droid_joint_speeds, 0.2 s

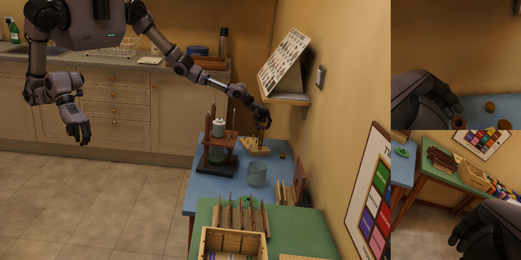R joints -20 3 139 0 -80 0, 346 -286 251, 2 -5 -100, 100 2 2, 24, tips 15 27 125, 22 66 125, 5 66 125, -11 40 66, -27 38 60. L joints 30 29 39 29 -29 38, 601 591 130, 38 -29 -88, -60 -80 0, 34, tips 15 -22 125, 23 -71 126, 5 -71 126, -11 -40 66, -27 -37 60. Torso joints 631. Base. Camera 1352 -854 792, -58 70 -40, 75 65 5

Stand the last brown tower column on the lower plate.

[-0.01, 0.00, 0.00, 0.00, 0.00, 0.00, 0.76, 0.000, 0.000, 0.000, 0.000, 0.000, 0.000, 0.000, 0.000, 0.000, 0.000, 0.000, 0.000, 0.000, 0.000, 0.000, 0.08, -0.02, -0.21, 0.09, 0.12, -0.15, 0.64, 0.000, 0.000, 0.000, 0.000, 0.000, 0.000, 0.000, 0.000, 0.000, 0.000, 0.000, 0.000, 0.000, 0.000, 0.000, 0.000, 0.000, 0.000, 0.00]
